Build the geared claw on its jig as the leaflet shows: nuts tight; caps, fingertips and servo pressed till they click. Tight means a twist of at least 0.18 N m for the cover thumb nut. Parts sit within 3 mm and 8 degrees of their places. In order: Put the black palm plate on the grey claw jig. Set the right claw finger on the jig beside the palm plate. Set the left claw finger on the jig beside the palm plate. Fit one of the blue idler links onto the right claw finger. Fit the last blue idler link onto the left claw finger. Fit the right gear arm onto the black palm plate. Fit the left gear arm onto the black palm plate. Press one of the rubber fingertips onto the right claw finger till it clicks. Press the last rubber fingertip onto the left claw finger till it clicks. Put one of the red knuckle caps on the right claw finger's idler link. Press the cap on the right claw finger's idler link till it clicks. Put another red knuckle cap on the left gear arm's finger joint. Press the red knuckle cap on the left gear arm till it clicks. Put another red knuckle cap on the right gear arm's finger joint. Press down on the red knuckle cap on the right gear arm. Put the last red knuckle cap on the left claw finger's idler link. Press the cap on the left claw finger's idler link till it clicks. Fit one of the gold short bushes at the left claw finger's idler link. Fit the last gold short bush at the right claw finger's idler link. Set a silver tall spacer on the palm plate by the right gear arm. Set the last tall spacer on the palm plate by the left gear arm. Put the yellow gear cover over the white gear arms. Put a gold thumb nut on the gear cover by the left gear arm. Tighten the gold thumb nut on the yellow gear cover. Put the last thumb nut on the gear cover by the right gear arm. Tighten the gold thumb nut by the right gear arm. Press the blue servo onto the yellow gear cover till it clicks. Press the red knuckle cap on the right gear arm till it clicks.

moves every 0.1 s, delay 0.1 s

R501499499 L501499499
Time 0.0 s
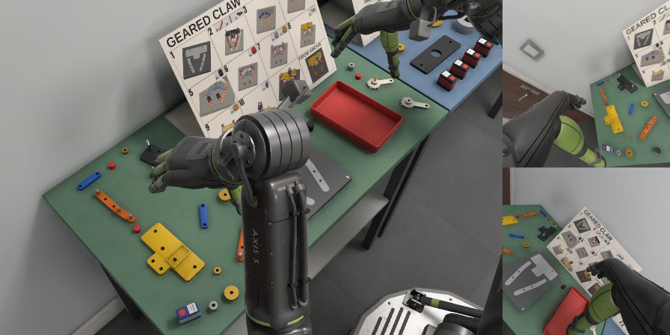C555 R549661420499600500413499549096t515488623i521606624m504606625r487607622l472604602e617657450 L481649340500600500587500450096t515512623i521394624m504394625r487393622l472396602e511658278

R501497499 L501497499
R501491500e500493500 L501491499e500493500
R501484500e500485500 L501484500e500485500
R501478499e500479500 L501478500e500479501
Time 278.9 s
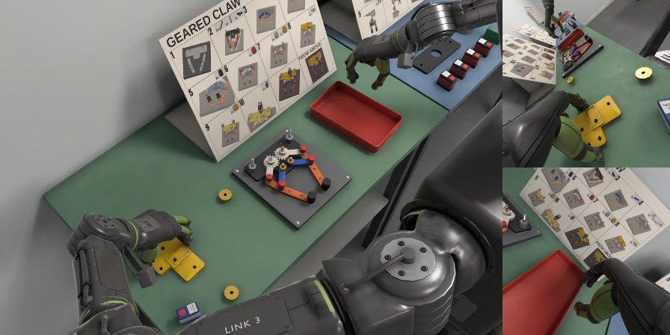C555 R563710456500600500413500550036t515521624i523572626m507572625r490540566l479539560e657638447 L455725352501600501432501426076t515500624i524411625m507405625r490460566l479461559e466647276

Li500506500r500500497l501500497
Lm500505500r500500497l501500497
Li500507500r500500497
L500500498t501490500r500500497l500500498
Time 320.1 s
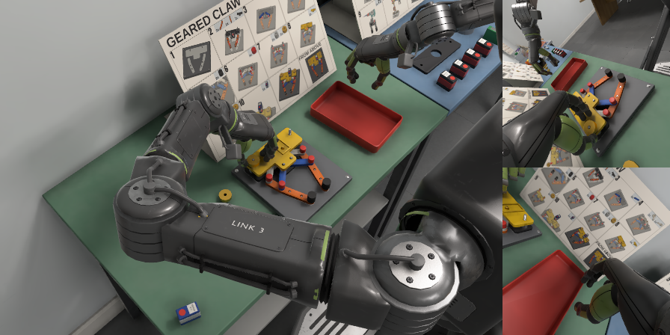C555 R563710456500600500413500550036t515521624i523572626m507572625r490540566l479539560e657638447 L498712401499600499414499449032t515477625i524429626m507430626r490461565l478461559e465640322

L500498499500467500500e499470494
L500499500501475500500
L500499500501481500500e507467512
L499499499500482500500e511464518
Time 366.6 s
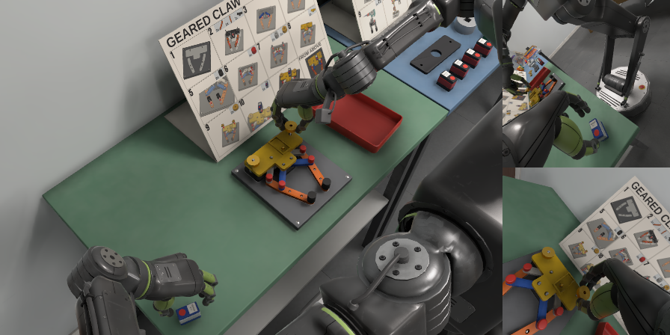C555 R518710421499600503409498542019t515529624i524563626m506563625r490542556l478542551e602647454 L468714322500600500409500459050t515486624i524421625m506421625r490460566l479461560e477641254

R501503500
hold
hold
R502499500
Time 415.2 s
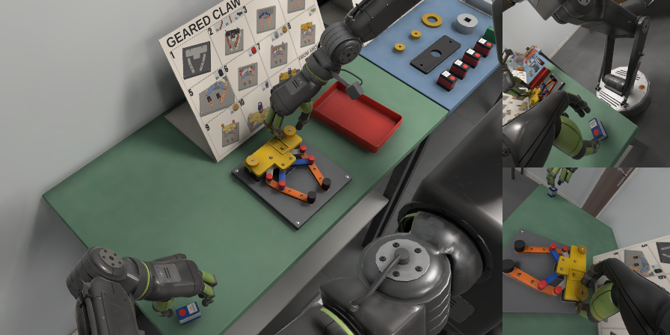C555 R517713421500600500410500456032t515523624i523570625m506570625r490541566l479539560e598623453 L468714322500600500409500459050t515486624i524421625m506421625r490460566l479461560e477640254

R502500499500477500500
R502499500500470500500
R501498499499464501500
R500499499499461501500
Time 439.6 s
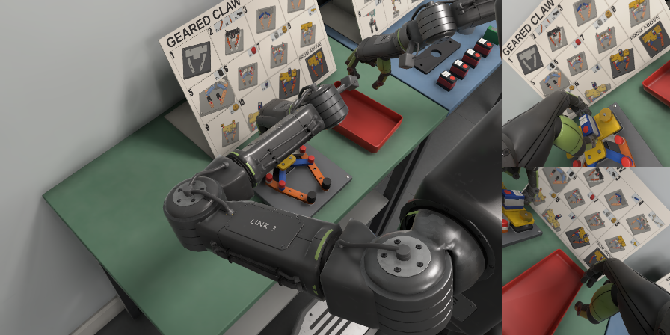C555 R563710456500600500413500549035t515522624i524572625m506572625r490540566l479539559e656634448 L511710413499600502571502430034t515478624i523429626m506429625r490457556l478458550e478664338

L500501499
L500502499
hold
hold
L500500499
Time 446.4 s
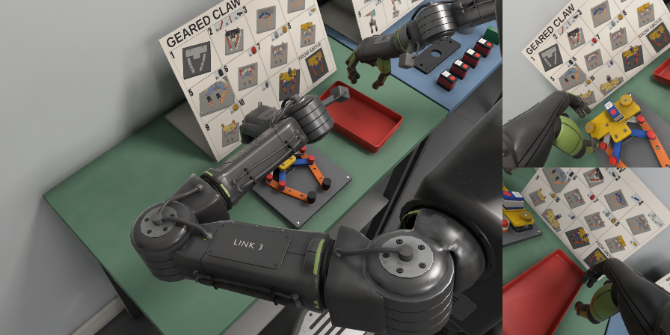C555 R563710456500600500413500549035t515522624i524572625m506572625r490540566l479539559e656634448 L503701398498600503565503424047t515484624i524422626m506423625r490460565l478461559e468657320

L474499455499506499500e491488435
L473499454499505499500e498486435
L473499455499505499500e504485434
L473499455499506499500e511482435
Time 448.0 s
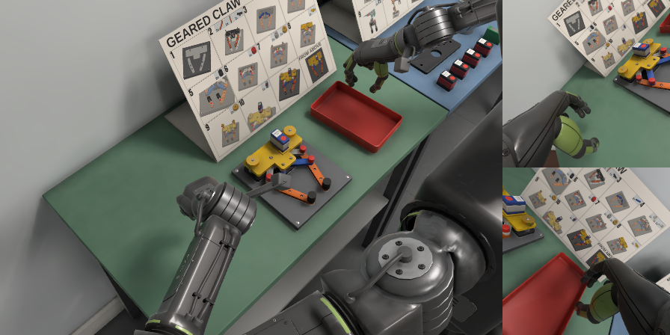C555 R559710450500600500416500554035t515522624i524572625m506572625r490540566l479539559e648635451 L479701358500600500550500414047t515484624i524422626m506423625r490460566l478461559e472643263

R474499463501512500500e448502517
R474498463501512500500
R474499462500512500500
R474499462500512500500
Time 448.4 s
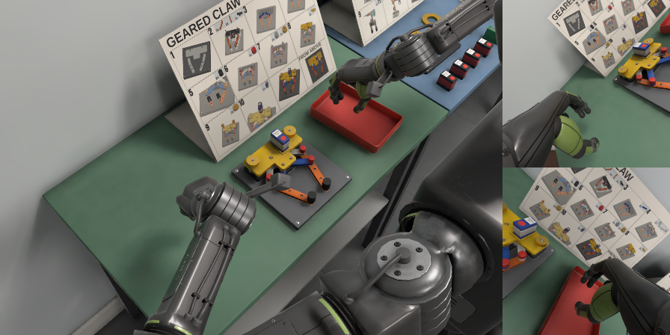C555 R548710434500600501427499569035t515522624i524572625m506572625r490540566l479539559e624637457 L479701358500600500550500414047t515484624i524422626m506423625r490460566l478461559e472644263

R474499462500512500500e431508497
R474499463500512500500
R475500464500512500500
R478503468500511500500
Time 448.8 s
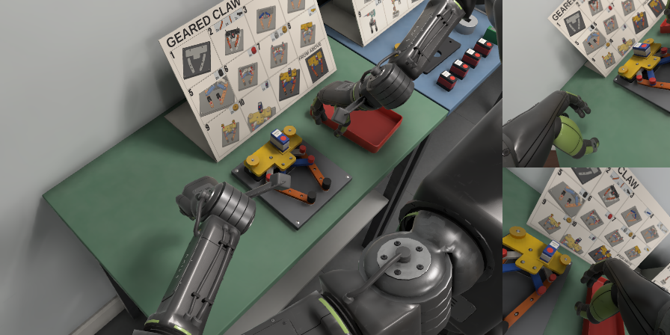C555 R536710418500600500441500581035t515522624i524572625m506572625r490540566l479539559e595643453 L479701358500600500550500414047t515484624i524422626m506423625r490460566l478461559e472643263

R486507477500507500500
R494510488500503500500
R498507496
L502499501
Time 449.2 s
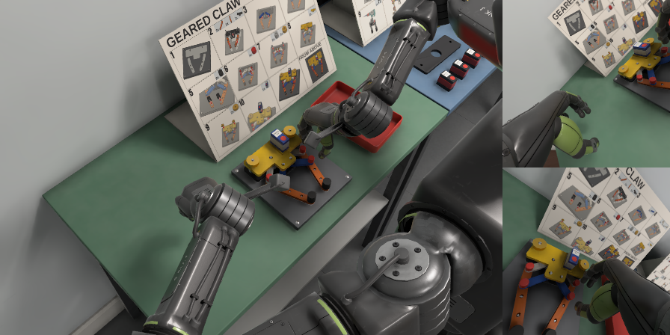C555 R530713409500600500449500586035t515522624i524572625m506572625r490540566l479539559e586647448 L478701358501600500550500414047t515484624i524422626m506423625r490460566l478461559e472643263

R501499500500500500500
hold
Re498495500
R501501499
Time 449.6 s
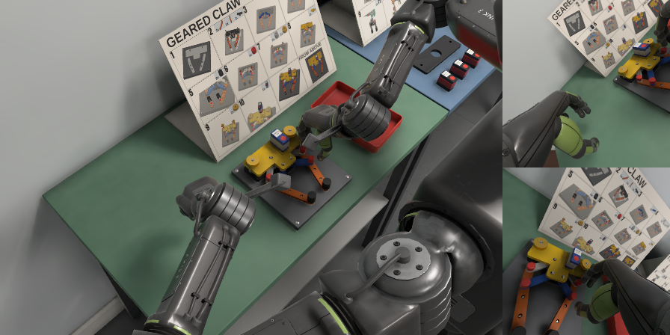C555 R530714409500600500449500586035t515522624i524572625m506572625r490540566l479539559e585648448 L479701358500600500550500414047t515484624i524422626m506423625r490460566l478461559e471644263

R501502498
R501502499
R501502500
R502503500
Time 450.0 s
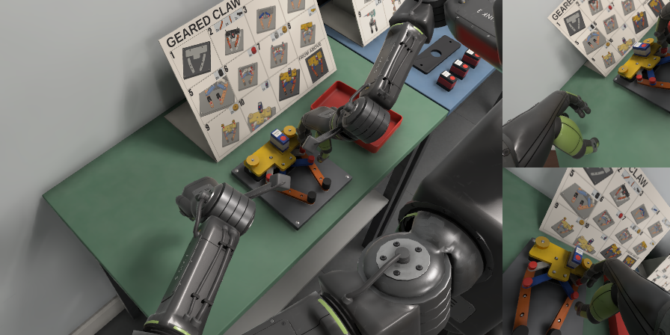C555 R530715408500600500449500586035t515522624i524572625m506572625r490540566l479539559e584647448 L479701358501600500550500414047t515484624i524422626m506423625r490460566l478461559e471644263

R502504500
R502506500
R502507499
hold
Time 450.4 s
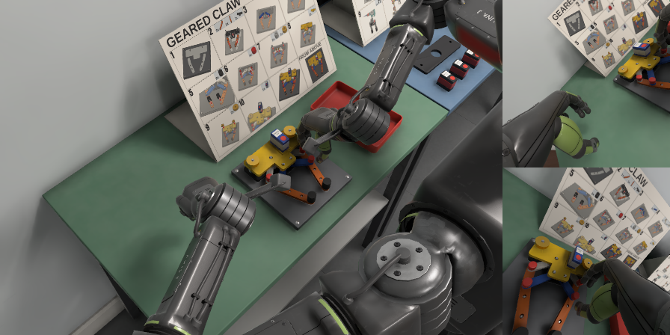C555 R530715409499600501449499586034t515522624i524571625m506572625r490540566l479539559e584648448 L479701358500600500550500414047t515484624i524422626m506423625r490460566l478461559e471644263

R503506499
Ri500500501
Ri500501501
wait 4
Ri500502501
hold
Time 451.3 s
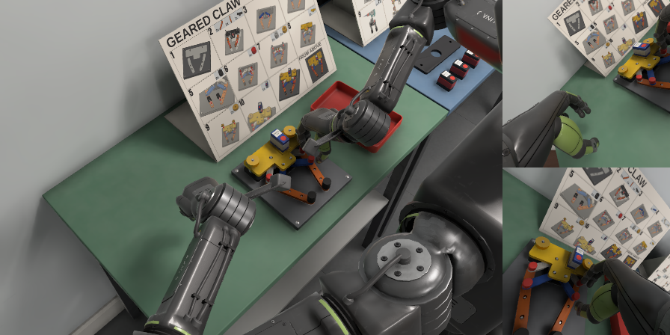C555 R529715408498600501449498586034t515522624i523571625m506572625r490540566l479539559e584649448 L479701358500600500550500414047t515484624i524422626m506423625r490460566l478461559e471644263

hold
R503495500
R505484502499499498500
R510478513499495499500
R519480525499491500500i500499499
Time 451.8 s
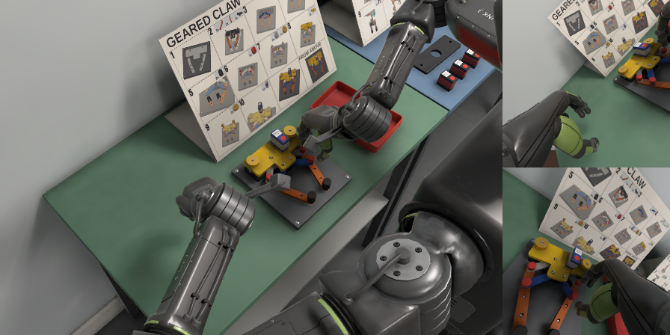C555 R530712409500600501449499586035t515522624i523572626m506572625r490540566l479539559e585647448 L479701358501600500550500414047t515484624i524422626m506423625r490460566l478461559e471644263

R526487533500487500500e557478519
R528495536500484500500e565481514
R528498538500484500500e572487508
R528499538499484500500e573490501
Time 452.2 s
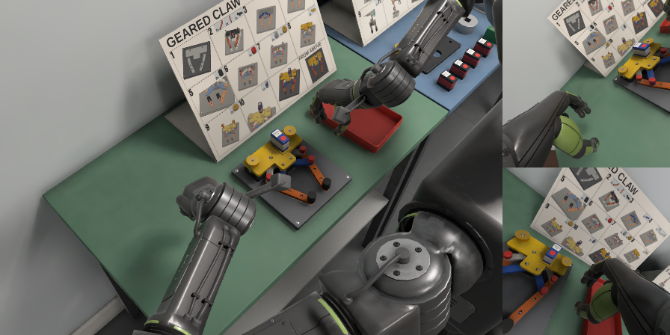C555 R541707424500600500431500573034t515522624i523571625m506572625r490540566l479539559e616637457 L479701358500600500550500414047t515484624i524422626m506423625r490460566l478461559e472644263

R528499537499484500500e571491493
R527499536500485501500e564492488
R523499530500488501500e548497486
R517499522500490500500e534497489
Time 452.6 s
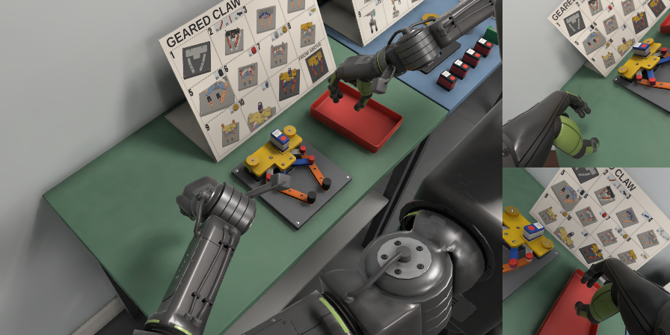C555 R553707441500600500417500555034t515522624i523571625m506572625r490540566l479539559e644634453 L479701358500600500550500414047t515484624i524422626m506423625r490460566l478461559e471643263

R509500512
hold
R500500500500500500500
R500499499
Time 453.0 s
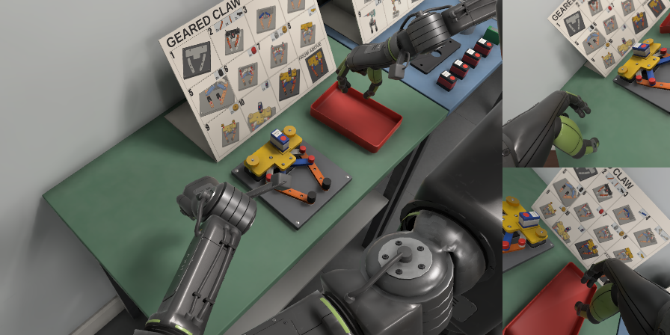C555 R556707445500600500413500549034t515522624i523571625m506572625r490540566l479539559e648633451 L479701358500600500550500414047t515484624i524422626m506423625r490460566l478461559e471643263

hold
hold
hold
hold
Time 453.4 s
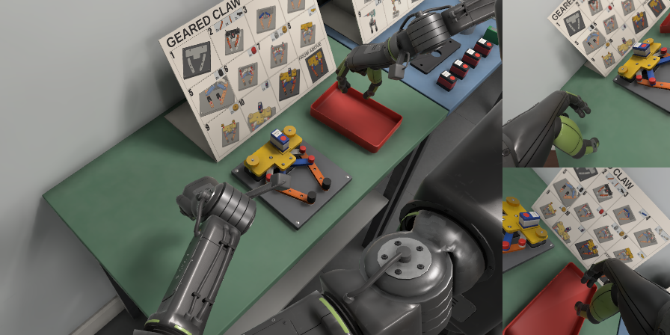C555 R556707445500600500413500549034t515522624i523571625m506572625r490540566l479539559e648633451 L479701358500600500550500414047t515484624i524422626m506423625r490460566l478461559e471643263

hold
hold
hold
hold
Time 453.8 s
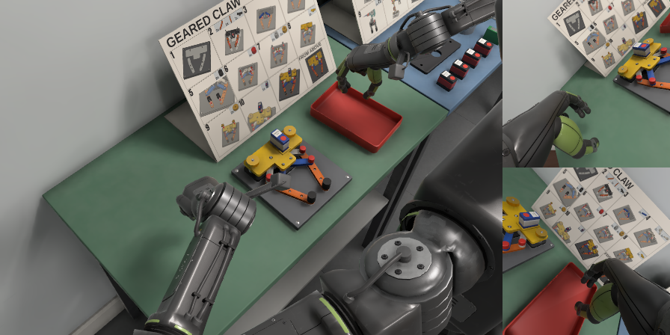C555 R556707445500600500413500549034t515522624i523571625m506572625r490540566l479539559e648633451 L479701358500600500550500414047t515484624i524422626m506423625r490460566l478461559e471643263

done
